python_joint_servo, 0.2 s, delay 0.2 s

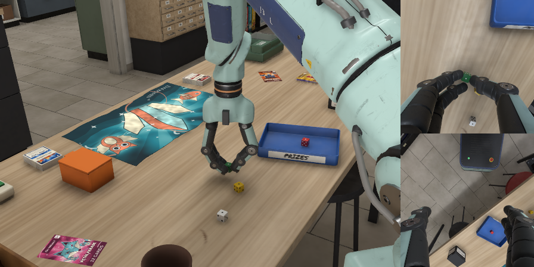R joints -21 25 -5 107 -39 65 -77, 529 -130 270, 0 0 -100, 0 100 0, 152, tips 0 -92 177, 15 90 178, -15 90 178. L joints 7 52 0 86 -44 50 71, 660 284 45, 0 0 -100, -37 -93 0, 7, tips 0 16 176, 15 -17 179, -15 -10 176. Torso joints 512. Camera -196 492 578, 88 -15 -46, -18 -98 -4
right.servo_j([-0.375, 0.441, -0.081, 1.876, -0.674, 1.132, -1.348])
right.gripper.move(0.152)
right.move_thumb(0.000, -0.092, 0.177)
right.move_index(0.015, 0.090, 0.178)
right.move_middle(-0.015, 0.090, 0.178)
left.servo_j([0.123, 0.910, 0.008, 1.506, -0.761, 0.880, 1.236])
left.gripper.move(0.007)
left.move_thumb(0.000, 0.016, 0.176)
left.move_index(0.015, -0.017, 0.179)
left.move_middle(-0.015, -0.010, 0.176)
torso.move(0.512)

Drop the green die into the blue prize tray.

right.servo_j([-0.374, 0.441, -0.081, 1.875, -0.674, 1.132, -1.349])
left.servo_j([0.001, 0.988, 0.036, 1.367, -0.781, 1.010, 1.290])
left.gripper.move(0.000)
left.move_thumb(0.000, 0.011, 0.174)
left.move_index(0.015, -0.007, 0.176)
